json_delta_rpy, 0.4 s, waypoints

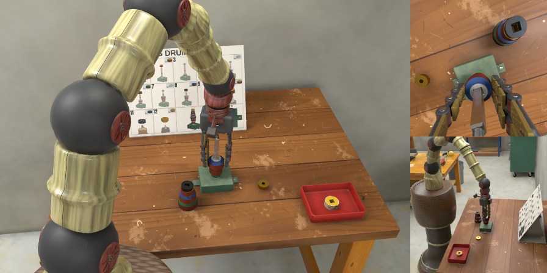R 585 -174 901, 0 0 -100, 4 100 0, 48. Camera -368 -258 1783, 76 10 -64, 13 -99 1

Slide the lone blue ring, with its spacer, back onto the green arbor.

{"arm": {"position": {"x": 0.1, "y": 0.2, "z": -0.3}, "rotation": {"roll": 0.3, "pitch": -0.2, "yaw": 0.5}, "grip": 0.48}}
